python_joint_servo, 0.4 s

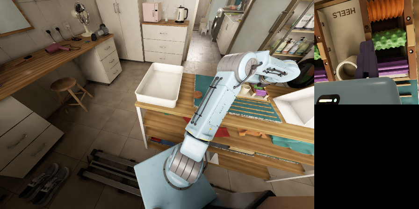R joints 55 43 -46 77 52 69 82, 249 -653 76, 47 -41 -79, -65 -76 1, 0. Torso joints 327. Base. Camera 11 151 493, 60 -28 -75, -43 -91 0
arm.servo_j([0.958, 0.758, -0.804, 1.349, 0.905, 1.200, 1.431])
arm.gripper.move(0.000)
torso.move(0.327)
base.move(0.000, 0.000, 0.000)

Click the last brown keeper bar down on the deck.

arm.servo_j([0.960, 0.766, -0.796, 1.361, 0.923, 1.185, 1.419])
